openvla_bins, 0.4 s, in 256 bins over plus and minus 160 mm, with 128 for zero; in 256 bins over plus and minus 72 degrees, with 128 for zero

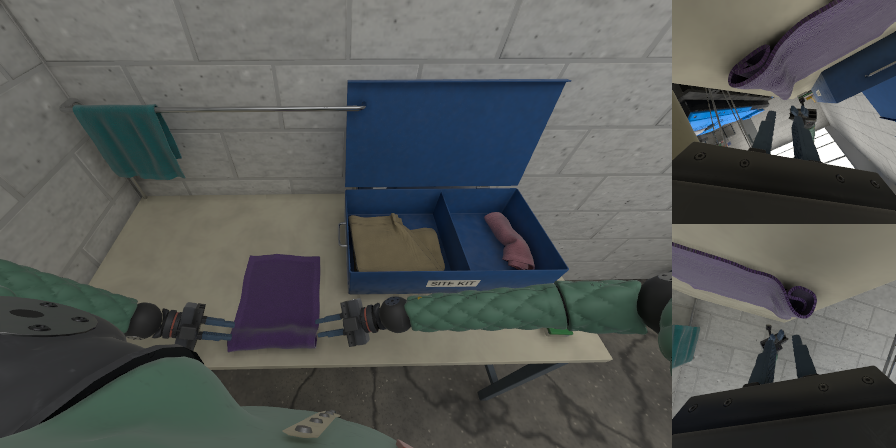R -39 283 774, -93 26 27, 20 95 -22, 24. L -291 289 770, 93 23 30, 24 -97 2, 24. Base. Head 20 49. Camera 859, 0 -65 -76

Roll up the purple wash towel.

122 129 127 62 147 147 55 127 128 128 57 110 105 55 128 128 128 128 128
